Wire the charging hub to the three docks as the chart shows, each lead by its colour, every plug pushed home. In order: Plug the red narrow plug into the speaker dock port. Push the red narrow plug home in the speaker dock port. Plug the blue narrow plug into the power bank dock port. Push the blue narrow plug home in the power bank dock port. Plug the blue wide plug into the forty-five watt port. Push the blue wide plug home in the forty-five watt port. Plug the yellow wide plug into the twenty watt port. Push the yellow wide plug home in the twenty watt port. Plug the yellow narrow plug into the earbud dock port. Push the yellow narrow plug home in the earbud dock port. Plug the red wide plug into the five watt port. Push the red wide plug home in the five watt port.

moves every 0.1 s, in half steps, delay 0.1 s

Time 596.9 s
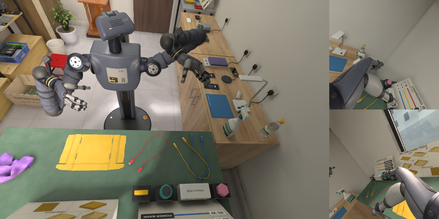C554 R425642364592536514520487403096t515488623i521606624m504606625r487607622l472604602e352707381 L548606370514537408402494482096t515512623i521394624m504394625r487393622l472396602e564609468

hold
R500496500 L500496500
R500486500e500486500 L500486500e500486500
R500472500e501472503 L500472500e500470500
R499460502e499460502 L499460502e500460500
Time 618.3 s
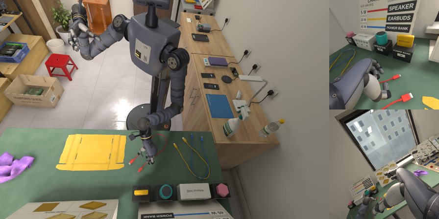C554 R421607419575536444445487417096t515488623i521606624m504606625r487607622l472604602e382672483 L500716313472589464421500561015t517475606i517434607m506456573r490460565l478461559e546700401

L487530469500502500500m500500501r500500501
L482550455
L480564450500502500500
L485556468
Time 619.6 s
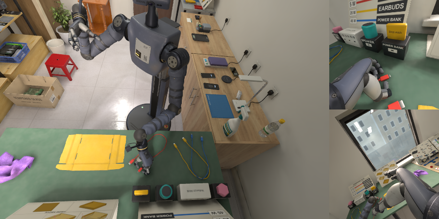C554 R421607419575535444445487417096t515488623i521606624m504606625r487607622l472604602e382672483 L495729303471589464422501563014t519474606i518432607m506457574r490460566l478461560e542699397

Lt498497500i500504500
Lt499498500i500504500
Lt499498500i500504500
Lt499497501i500504501
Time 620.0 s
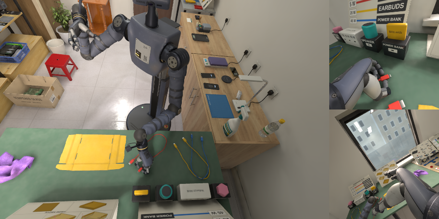C554 R421607419575536444445487417096t515488623i521606624m504606625r487607622l472604602e382672483 L495729303471589464423500563007t518470606i518438607m506457574r490460566l478461560e542699397

Li500504501
Lt499497501i500504501
Lt499497500i500505500
Lt500497498i501504498m500500499r500500499l501500499
Lt500490494i502510494m500500497r500500497l501500497
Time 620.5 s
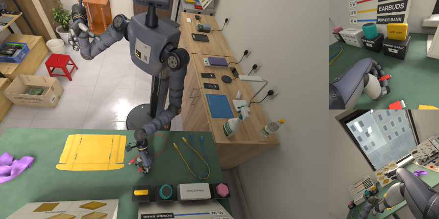C554 R421607419575536444445487417096t515488623i521606624m504606625r487607622l472604602e382672483 L496729303471589464422500563002t518467607i518442608m506457574r490460566l478461560e542699397

Lt502482489i504516488m500500497
Lt502481489i504517488m500500497r500500497l501500497
L499506502t502480488i504519488m500500497r500500497l501500497
L499500502m500500497r500500497
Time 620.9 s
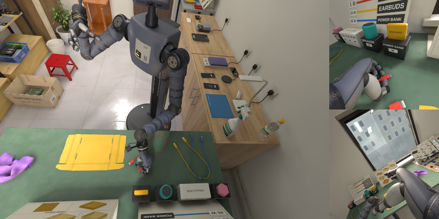C554 R421607419575536444445487417096t515488623i521606624m504606625r487607622l472604602e382672483 L496729303471589464422501563002t519466606i518443607m506457571r490460563l479461557e542699397

L499494502m500500497r500500497l500500498
L499482502m500500497r500500497l500500498
L502470501499498502500t500483490i503515490m500500497l500499498
L511462505491490507500t500488493i502511493m500500497r500499497l500499498
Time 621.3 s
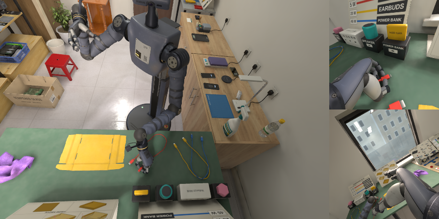C554 R421607418575536444445487417096t515488623i521606624m504606625r487607622l472604602e382672483 L495728303471589465422500563001t519466607i519443608m506457567r490460559l479461554e542699397

L520460509484480513500t500491495i502509495m500500497l500499498
L529466514479474513500t500489494i502510494m500499498
L539474516478472512500t500491495i502509494r499499499l500499499
L544480519480470511500t500489494i501511493m500499499r499498499e513510536
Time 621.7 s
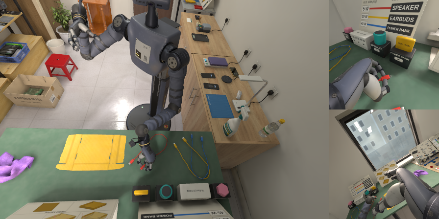C554 R421607419575536444445487417096t515488623i521606624m504606625r487607622l472604602e382672483 L499719305470583452415500553002t519466606i519443608m506456563r491459557l479460551e543700401

L550482521481470509500m500499499
L553484522485468505500t500491495i502509494l500499500
L559484525490464502500t500490495i502510494r500499500
L562484524497464501500t501488493i503512492
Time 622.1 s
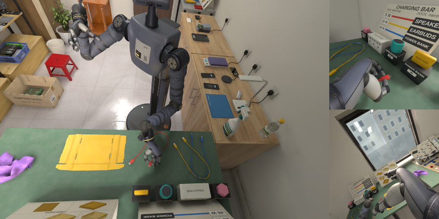C554 R421607419575536444445487417096t515488623i521606624m504606625r487607622l472604602e382672483 L511715309478573435405500532002t518466606i518443608m506455562r490458556l478459551e545702409

L561488521503464499500t501486492i503514491e501498498
L557494513507466499500t502484491i504516490e503496484
L552500505509468499500t502482489i504518488e491498481
L532508496511476500500t502482490i504517489
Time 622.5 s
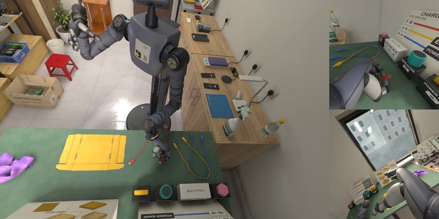C554 R421607419575536444445487417096t515488623i521606624m504606625r487607622l472604602e382672483 L525712313496573432400500506002t518466606i518443608m506455562r490457556l478458551e544702410

L510512491509484499500t501484491i503515490
Lt500489494i502511493r500499499l500500499
L499502497t500491495i502510494
hold
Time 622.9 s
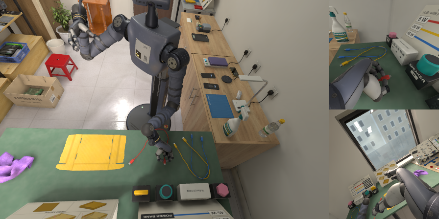C554 R420608419575536444445487417096t515488623i521606624m504606625r487607622l472604602e382672483 L529714312505577436400500492002t518466606i518443608m506455562r490457556l478458551e541702407

hold
hold
hold
L500508478506500500500
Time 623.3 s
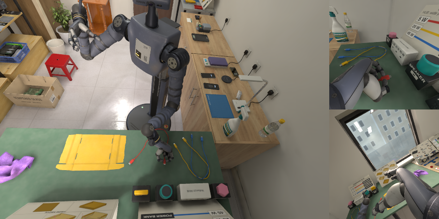C554 R421607419575536444445487417096t515488623i521606624m504606625r487607622l472604602e382672483 L529714312505577436400500493002t518466606i519443608m506455562r490456555l478458550e541702406

L502518455514500502500
L502524429523500501500t501490495i502511493l501500501
L502526418528500501500t501488494i502513492
L503516432523502503500t502486493i502514491
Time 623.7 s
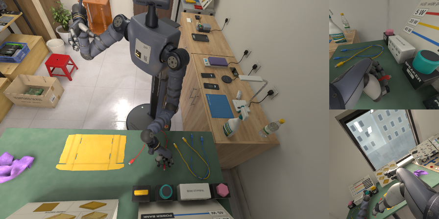C554 R421607419575536444445487417096t515488623i521606624m504606625r487607622l472604602e382672483 L529718303504583444400500493002t518466606i519443608m506455562r490456555l478458550e537700397

L503504458514502502500t502484491i502516489
L501498481506500500500t502482490i502517488
hold
L500500500t502487493i503513492
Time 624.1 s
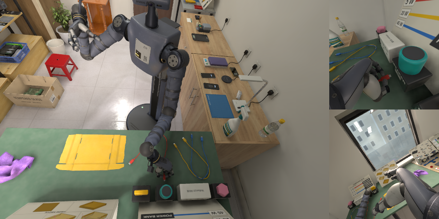C554 R421607419575536444445487417096t515488623i521606624m504606625r487607622l472604602e382672483 L530720293503589455400500493002t518466607i518443608m506455562r490456555l478458551e532695386

Lt501491495i502509494l500500499
L501500498
L500500489l500500501
L500500480t501491496l500500501
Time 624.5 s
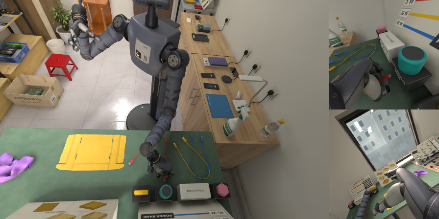C554 R421607419575536444445487417096t515488623i521606624m504606625r487607622l472604602e382672483 L530720293503589455400500493002t519466606i518443608m506455562r490456555l478458550e532694386

L498500480
L499498482
L501500487
L501498492
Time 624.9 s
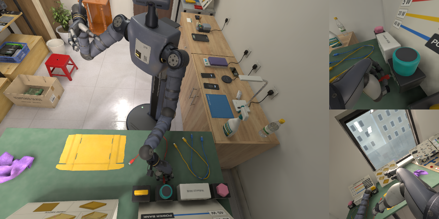C554 R421607419575536444445487417096t515488623i521606624m504606625r487607622l472604602e382672483 L530720289503589455400500493002t519466606i519443608m506455562r490456555l478458551e531693383

L500498494
L499500493
L500500494t501489494i502511493
L503500493t501487493i503513492
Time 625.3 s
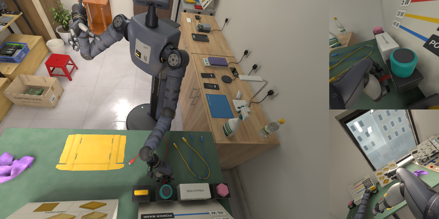C554 R421607419575536444445487417096t515488623i521606624m504606625r487607622l472604602e382672483 L530720287503589455400500493003t519466607i518443608m506455562r490456555l478458551e530692381

L502500490t501484492i503515491
L500500489t502483490i504516489
L501500487t503481489i504518487
L503500488t504480488i505519486
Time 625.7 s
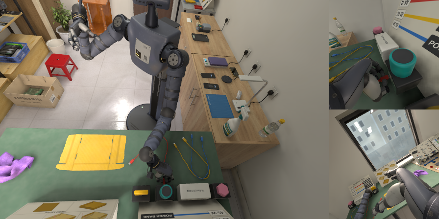C554 R421607419575535444445487417096t515488623i521606624m504606625r487607622l472604602e382672483 L530720287503589455400500493002t517466606i518442608m506455562r490456555l478458551e530691381

L501500487
L499500487
L500500485
L502500486e505492489
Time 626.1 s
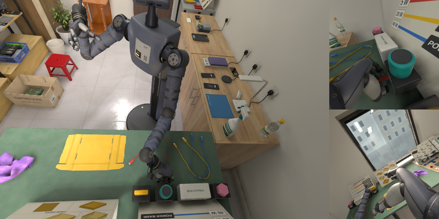C554 R421607419575535444445487417096t515488623i521606624m504606625r487607622l472604602e382672483 L530720286503589455400500493002t516466606i518442608m506455562r490456555l478458551e530691380

hold
hold
hold
L500500496t504485492i503515490
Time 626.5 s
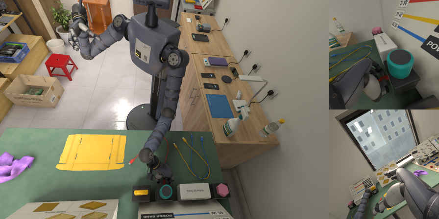C554 R421607419575535444445486417096t515488623i521606624m504606625r487607622l472604602e382672483 L530720285503589455400500493002t516466606i518442608m506455562r490456555l478458551e531690379

L500500500t501495498i501506497
Lt500501500i500499500
L500500500t499502500i499498500
L501502503t500504501i500496500
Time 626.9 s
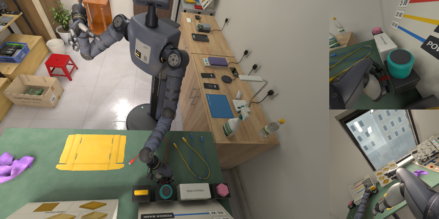C554 R421607419575536444445487417096t515488623i521606624m504606625r487607622l472604602e382672483 L530720285503589455400500493003t517466606i518442608m506455562r490456555l478458551e531691380

L501504507t500504500i500496500
L501506509m500500501
L500504506t501500500i499498500m500501505r500501502l500501501
L500502504m500501506r500502506l501502505
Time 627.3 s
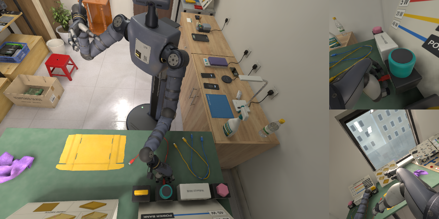C554 R421607419575536444445487417096t515488623i521606624m504606625r487607622l472604602e382672483 L530721286503589455400500493010t516471606i518438608m506455562r490456555l478458551e531691381

Lm500500506r500503508l501503505
Lm500500506r500501505l501501505
Lm500501505r500500503l501500504
Lt500496500i501505500m500501504r500501503l500500503
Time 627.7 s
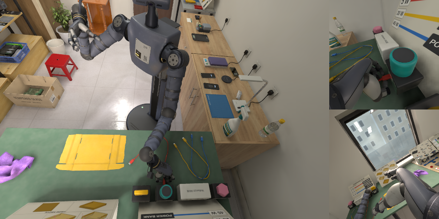C554 R421607419575536444445487417096t515488623i521606624m504606625r487607622l472604602e382672483 L530721287503589455400500493009t517470607i518437608m506456570r490459563l478461556e531692381

Lt500495500r500501503
Li501506500l500500501
L500500500t500502499i500506499
Lt500502499i500501499
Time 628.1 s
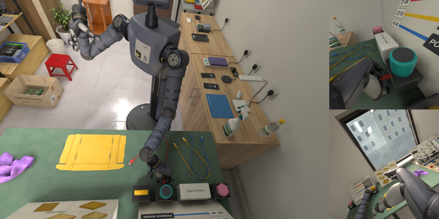C554 R421607419575536444445487417096t515488623i521606624m504606625r487607622l472604602e382672483 L530721287503589455400500493003t517467607i519441609m506457574r490460566l478461559e531692381

Lt501493496i501507495m500500499r500500499l501500499
Lt502485492i503513491m500500497r500500497l501500497
Lt503480489i504518488
Lt502482490m500500497r500500497l501500497
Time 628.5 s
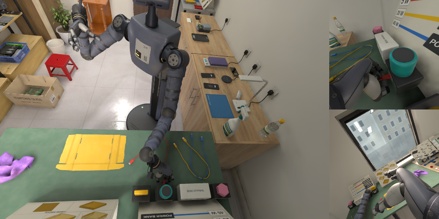C554 R421607419575536444445487417096t515488623i521606624m504606625r487607622l472604602e382672483 L530721287503589455400500493001t518466606i519444607m506457573r490460565l479461558e531692381

Lt502481489i504519488m500500497r500500497
Lm500500497r500500497l500500498
Lm500500497r500500497l500500498
L501500498
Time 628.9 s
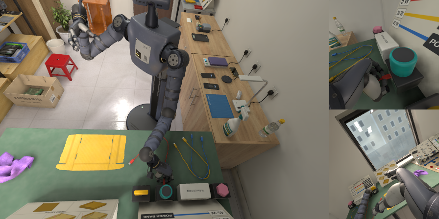C554 R421607419575536444445487417096t515488623i521606624m504606625r487607622l472604602e382672483 L530721287503589455400500493000t518466606i519444607m507457569r490460561l479461555e531692381

L500500496m500500497r500499497l500499498
L500498496
L500498494
L503496493m500499498r499499499l500499499
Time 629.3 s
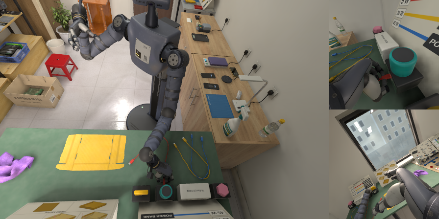C554 R421607419575536444445487417096t515488623i521606624m504606625r487607622l472604602e382672483 L530721287503589455400500493000t517465606i519444607m507457565r491459558l479460553e531691381

L499496491
L495498491
L499500491m500499499r500499499l500499499
L502500490
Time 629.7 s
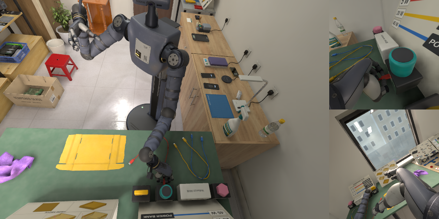C554 R421607419575536444445487417096t515488623i521606624m504606625r487607622l472604602e382672483 L530721287504589455400500492000t517465606i519444608m507456563r490459557l478459552e531691381

L500500489
L496500488
L499498487
L502498486
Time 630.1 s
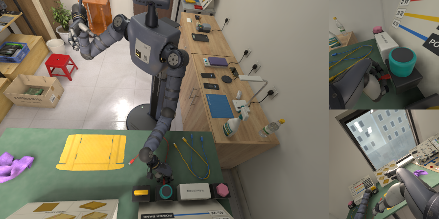C554 R421607419575535444445487417096t515488623i521606624m504606625r487607622l472604602e382672483 L530721286504589455400500492001t516465606i519444608m507455563r490458556l478458551e531691380

hold
L499498487
hold
hold
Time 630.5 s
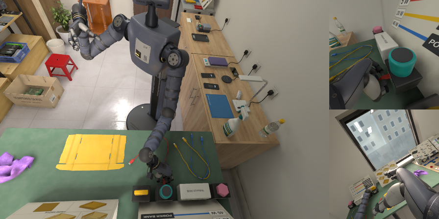C554 R421607419575535444445487417096t515488623i521606624m504606625r487607622l472604602e382672483 L530721286504589455400500492001t516465606i519444608m507455563r490458556l478458551e531691380

L500498494t502490495i502510495
L500500500t501500500i500501500
L500502500t500502500i500499500
L500500500t500503501i500498500
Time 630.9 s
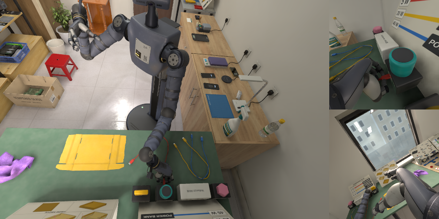C554 R421607419575536444445487417096t515488623i521606624m504606625r487607622l472604602e382672483 L530721287503589454400500493002t516466606i518442608m507455563r490458556l478458551e531691381

L500496500498500499500t500504500i500497499
L499490502496500500500t500506501i499493499m500501503r500501502l500501501
L500480506491502501500t501504500m500501506r500503503l501502505
L498470514487500499500t501501499r500501506l500501503
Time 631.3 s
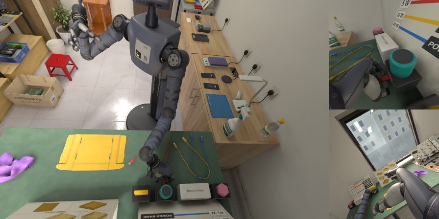C554 R421607419575536444445487417096t515488623i521606624m504606625r487607622l472604602e382672483 L530720287503588452400500493010t516472607i518437607m507456564r490459557l478459552e531692382

L497468533479500498500t501499499m500500506r500500504l501501505
L496472550475500498500m500500505r500501503l500501504
L497480544478500500500m500500505r500500502
L498488530487500499500r500500502l500501502e518512529
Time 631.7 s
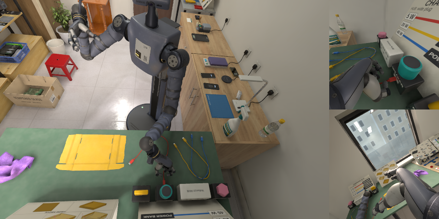C554 R421607419575536444445487417096t515488623i521606624m504606625r487607622l472604602e382672483 L529713294504579439400500493011t517471606i517434607m507456572r490460563l478460558e535696390

L499494513494500500500r500500502
Lr500500502l501500501
L500502500
Lr500499501
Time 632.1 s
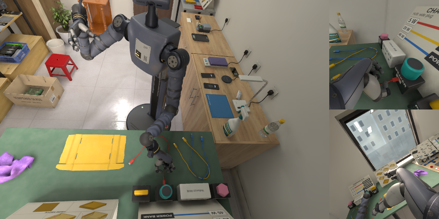C554 R421607419575536444445487417096t515488623i521606624m504606625r487607622l472604602e382672483 L529712296504577436400500493011t517471606i517434607m507456574r490460565l479461559e537698394

hold
Lr500500501
L504496502500504500500t500503500i500498500
L506492507498512499500
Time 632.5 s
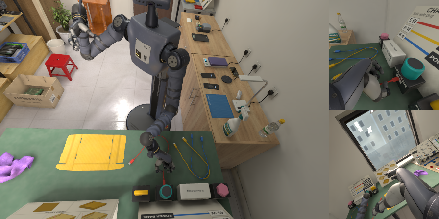C554 R421607419575536444445487417096t515488623i521606624m504606625r487607622l472604602e382672483 L529712297504577436400500494011t517471606i517434607m507456574r490460566l479461559e537698394

L512488512496522498500
L518482519494530500500
L523478523493534501500
L523476523492536503500e583496546
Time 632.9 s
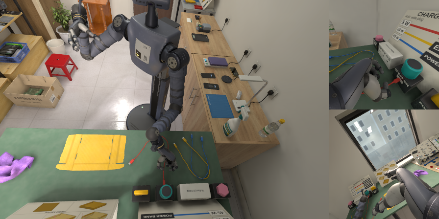C554 R421607419575536444445487417096t515488623i521606624m504606625r487607622l472604602e382672483 L531708300492574434401500512015t517474606i517432607m507456574r490460566l479461559e545699400

L521478522492538503500
L522478520493538501500
L524478521493538501500
L523480523494538504500
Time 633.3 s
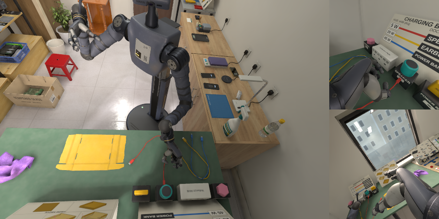C554 R421607419575536444445487417096t515488623i521606624m504606625r487607622l472604602e382672483 L535703304472571435408500539015t517474606i517432607m507456574r490460566l479461559e563697410

L522482525494538504500e585460546
L525482523494538504500e588450543
L527484524496538505500e584444542
L526486526497538503500e579436540
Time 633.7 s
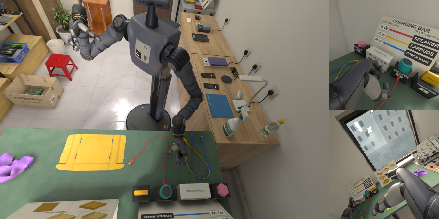C554 R421607419575535444445487417096t515488623i521606624m504606625r487607622l472604602e382672483 L540699310452567443423500564015t517474606i517432607m507456574r490460566l479461559e581689420

L526488526497538503500e579424535
L526492526497538503500e577412528
L526494526498538504500
L526492526498538504500e565396510
